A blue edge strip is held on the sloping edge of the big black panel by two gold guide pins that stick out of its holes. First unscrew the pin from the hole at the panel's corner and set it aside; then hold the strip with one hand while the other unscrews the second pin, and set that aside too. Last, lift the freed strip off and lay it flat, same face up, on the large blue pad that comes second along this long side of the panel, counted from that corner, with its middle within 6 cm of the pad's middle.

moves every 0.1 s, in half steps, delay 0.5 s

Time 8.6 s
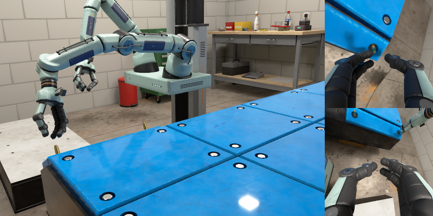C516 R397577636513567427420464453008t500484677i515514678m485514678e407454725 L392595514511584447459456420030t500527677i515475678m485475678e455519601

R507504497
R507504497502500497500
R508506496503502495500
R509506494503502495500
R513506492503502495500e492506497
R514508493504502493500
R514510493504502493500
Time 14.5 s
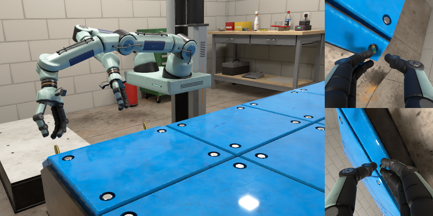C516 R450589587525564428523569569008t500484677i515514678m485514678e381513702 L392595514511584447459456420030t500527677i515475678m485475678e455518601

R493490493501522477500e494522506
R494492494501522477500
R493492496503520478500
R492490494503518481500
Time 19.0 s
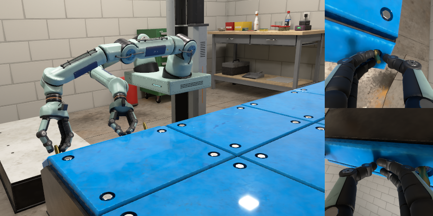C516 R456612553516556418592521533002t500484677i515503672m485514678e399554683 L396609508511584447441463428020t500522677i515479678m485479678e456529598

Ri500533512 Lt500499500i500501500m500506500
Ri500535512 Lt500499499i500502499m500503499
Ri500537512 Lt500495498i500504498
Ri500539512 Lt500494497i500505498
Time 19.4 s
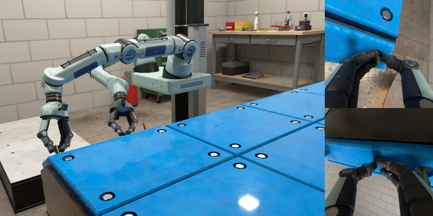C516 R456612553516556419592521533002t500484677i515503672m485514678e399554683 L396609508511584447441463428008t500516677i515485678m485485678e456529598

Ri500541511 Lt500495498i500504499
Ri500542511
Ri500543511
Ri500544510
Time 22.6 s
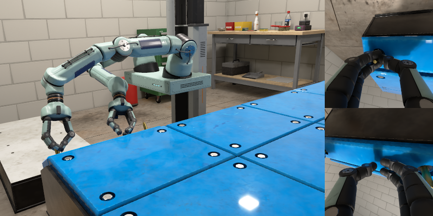C516 R454611553515556418592522532007t500484677i515512675m485514678e399553684 L398609510513584448573527562000t500509674i515499673m485500674e449527607

L499494487487426549500
L502494487488426547500
Ri500544509 L503492488489426548500
L506492487489424548500
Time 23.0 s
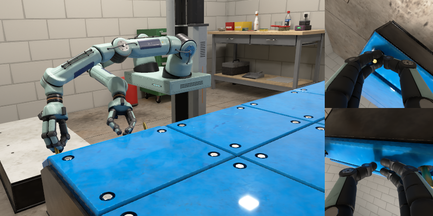C516 R454611553515556418592522532007t500484677i515513675m485514678e399553684 L397610510513585449517549585000t500509674i515500673m485500673e448529608

Ri500543509 L508492488488424547500
Re513520495 L509494489488424547500e492498512
Ri500542510 L511494491490424547500e492500512
L513494492490424547500
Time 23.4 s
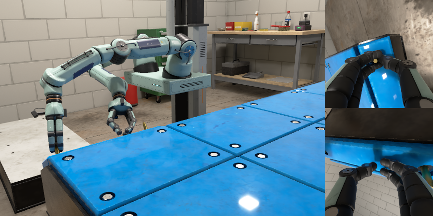C516 R454611553515556418592522532007t500484677i515512675m485514678e399553684 L396610510512585448454551573000t500509674i515500673m485501673e448530609

L513496495490422547500
Ri500541510 L515496496490422547500
L514498497490422547500t500473485i500509495m500510494
R516526494 L511498498491430542500t500477487i500505497m500507496
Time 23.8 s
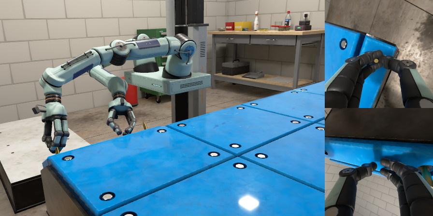C516 R454611553515556418592522532007t500484677i515512675m485514678e399552684 L395609509511585448410531531000t500509675i515501673m485502673e447532609

Ri500541510 L508500498494442534500t500490495i500493502m500495501
Ri500541510 L508500498497462522500t500505500i500482506m500483505
L508500498499482509500t500509501i500478507m500480505
Ri500541510 L507502500t500510501i500475507m500479505
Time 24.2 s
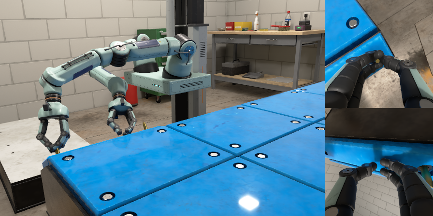C516 R454611553515556418592522532007t500484677i515512675m485514678e399552683 L395609509511584447403497476000t500510675i515504672m485502673e447533610

Li500475506m500480504
Lt500502500i500477505m500482504
Li500492502m500492502
Lt500499500i500503500m500502500
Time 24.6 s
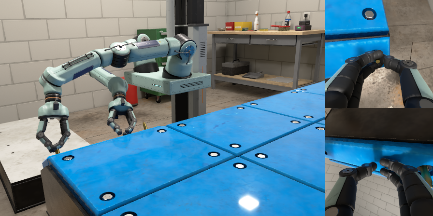C516 R455611553515556418592522532006t500484677i515511675m485514678e399553683 L395608509511584447416480450000t500515676i515498673m485496674e447534609

Li500508499m500505499
R514526493 Lm500505499
hold
L499504497501504498500
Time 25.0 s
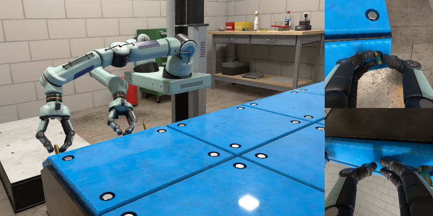C516 R455611553515556418592522532006t500484677i515510674m485514678e399553683 L397608508512584447416480450024t500521676i515473679m485476679e447534610

L502504497503520488500
L501504498505540475500
R513526495 L500504500508562462500e502490494
Re511524498 L500504500511576452500e508482488
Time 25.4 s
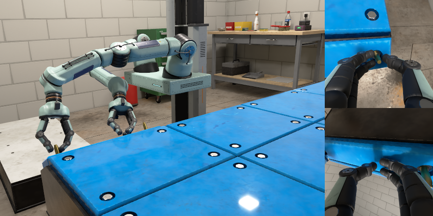C516 R455611553515556418592522532006t500484677i515510675m485514678e399553683 L396608509511584447416480450017t500520676i515481678m485480678e447534610

L500504500511578452500
Ri500541510 L496504502510582449500
L497494501511580452500
L502504501511576452500
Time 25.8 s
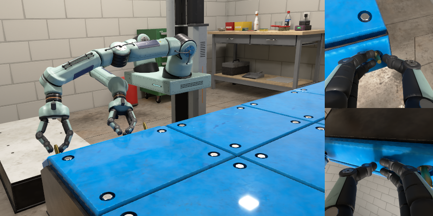C516 R455611553515556418592522532006t500484677i515511675m485514678e399552683 L396608509511584447403498475017t500520676i515481678m485481678e447533609

L503504499510574453500
L502504501510574453500
L502502501510574453500
L503504499511574455500
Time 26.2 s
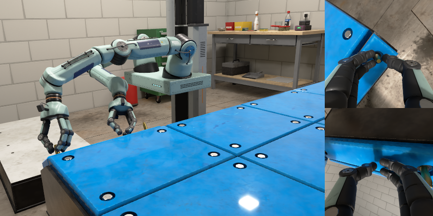C516 R455611553515556418592522532006t500484677i515510675m485514678e399553683 L396609509511584447411532532017t500520676i515481678m485481678e448530608

L503502499511576455500
L504502498510576453500
L501502498510574453500
L502504497511574452500
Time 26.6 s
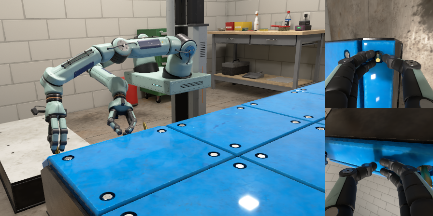C516 R455611553515556418592522532006t500484677i515510675m485514678e399553684 L397609510512584447457552574016t500520676i515481678m485481678e448528608

L502504497510574453500
L502502497510574456500
L502500497510572456500
L503502495510572453500
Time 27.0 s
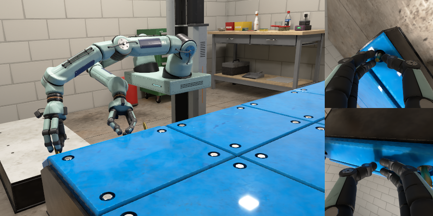C516 R455611553515556418592522532006t500484677i515510675m485514678e399553683 L397609510511584447521550584016t500520676i515481678m485481678e449526607

Ri500542510 L501504498510572453500
L501502498508572455500
L501500496510572456500
L499502497510572456500
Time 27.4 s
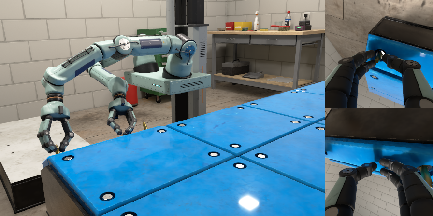C516 R455611553515556418592522532006t500484677i515510675m485514678e399553683 L397608509511584447576527559016t500520676i515481678m485481678e450525606

L501502496508572455500
L499502497508572455500
L499502494511572455500
L498502496510570456500
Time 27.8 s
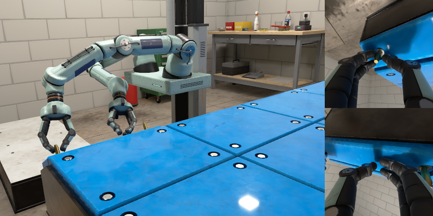C516 R455611553515556418592522532006t500484677i515510675m485514678e399553683 L398608509511584447599494511016t500520676i515481678m485481678e451525605

L498502496509570458500
L499502497507570457500e510500485
L499504497508570455500
L497504498510568456500e511510488
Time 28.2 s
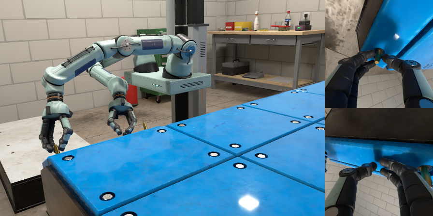C516 R455611553515556418592522532006t500484677i515510675m485514678e399553684 L398608509511584448583463459016t500520676i515481678m485481678e452525603

L497502498509568458500t500497500i500504500m500503500
Ri500542510 L499504497509570458500t500496500i500505500m500505500e509508489
L498506499510570456500t500496500i500505500
L497502498508562462500t500496500i500506500m500505500
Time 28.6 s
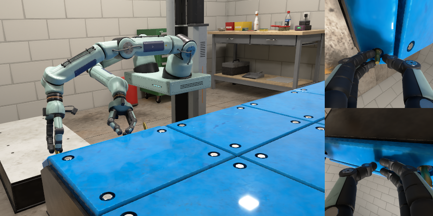C516 R455611553515556418592522532006t500484677i515510675m485514678e399553684 L397608508511584447536447423016t500520676i515481678m485481678e454526601

L496498499507552468500t500501500i500506500m500505500
L498506499503532481500i500506500m500501500
Ri500543510 Lt500497499i500503499m500502499
L499502497501502498500t500485494i500510495m500510496
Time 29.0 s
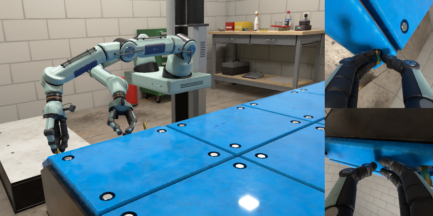C516 R455611553515556418592522532006t500484677i515510675m485514678e399554684 L397608508512585448477451416009t500517676i515485678m485485678e456528599

L498502499500500500500t500475488i500518490m500518491
L502504501499484509500m500518491
L502504504497466522500i500512494m500517492
L503506507494446534500t500477487i500507496m500518491
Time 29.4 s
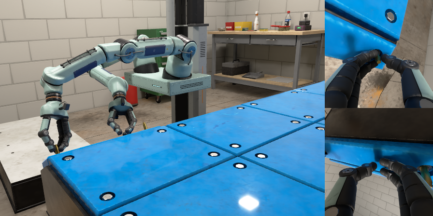C516 R455611553515556418592522532006t500484677i515510675m485514678e399553683 L397608508511584447449459424006t500517676i515490679m485487678e456528599

L503506507493430543500t500474485i500508496m500520490e489486509
L501506506493424546500t500474486e482494524
L501506506492422548500m500520490
L500506507491420549500i500508496e481496521
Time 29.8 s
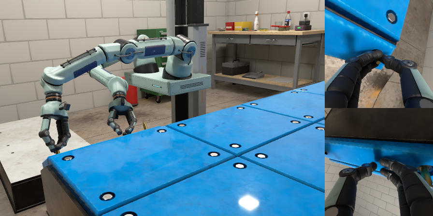C516 R455611553515556418592522532006t500484677i515511675m485514678e399553683 L397608508511584447461455420000t500512675i515503672m485490677e456528599

Ri500544510 L500508507493420550500t500475486i500508496m500517492
L497508508492424548500
R514526493 L497508508493426546500
L496508507493426546500i500509496
